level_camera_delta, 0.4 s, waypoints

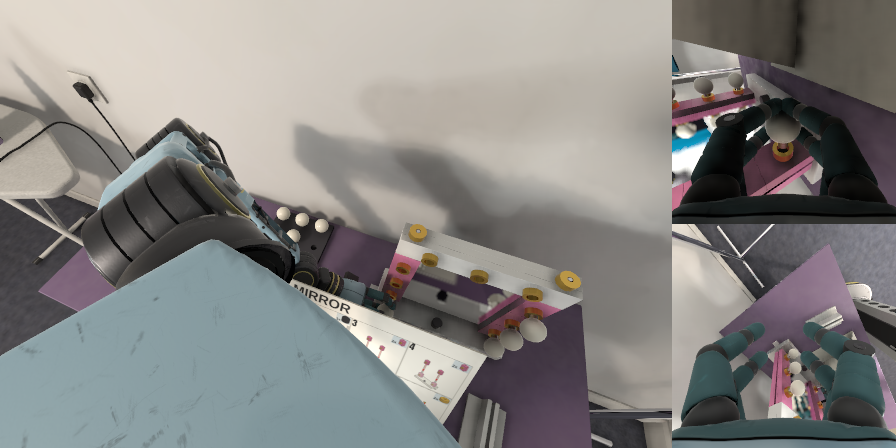R 484 421 -24, 0 100 0, -84 0 -54, 39, tips 18 -27 131, 19 28 131, -19 27 131, -19 -27 131. L 108 670 199, 81 54 -24, -50 84 21, 0, tips 19 4 130, 19 -8 131, -19 -21 131, -19 20 131. Base. Head 52 56. Camera 1479, 0 83 56, 100 0 0

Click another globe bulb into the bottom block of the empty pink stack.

R500500500500500500499t500500500i500500500m500500500r500500500 L504501507504495499500t499494498i500510496m500510497r500489497 B500500500 E499500
